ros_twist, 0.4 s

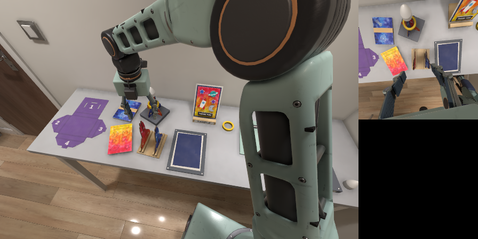R 280 472 216, 1 0 -100, 45 -89 1, 81. Base. Camera -13 169 693, 55 27 -79, 45 -89 0

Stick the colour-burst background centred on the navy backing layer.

twist: {linear: {x: -0.059, y: 0.220, z: -0.026}, angular: {x: -0.01, y: 0.04, z: 0.14}}
gripper: {position: 0.107}
cmd_vel: {linear: {x: 0.000, y: 0.000}, angular: {z: 0.000}}
